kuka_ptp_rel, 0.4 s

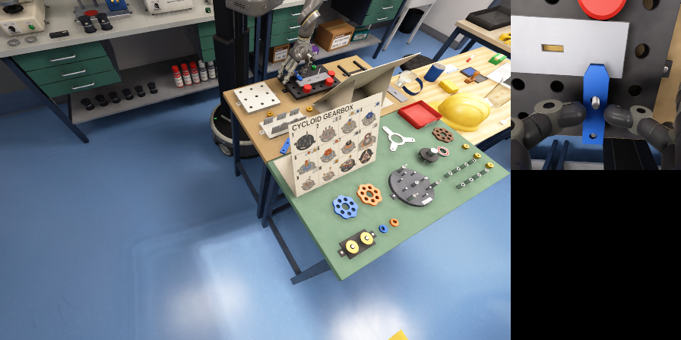R joints -29 52 -41 133 76 37 24, 419 -63 881, 1 1 -100, -46 -89 -2, 18, tips 0 -22 159, 30 101 175, 0 19 160, -30 94 176. Torso joints 891. Base. Camera 852 -1098 1588, -29 45 -84, 81 59 4

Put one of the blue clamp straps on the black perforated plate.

GRIP(28.4)
SET_thumb({thumb_x 0.0, thumb_y -10.3, thumb_z 2.1})
SET_index({index_x 0.0, index_y 3.0, index_z -2.1})
SET_middle({middle_x 0.0, middle_y 12.4, middle_z 3.1})
SET_ring({ring_x 0.0, ring_y 5.9, ring_z -3.0})
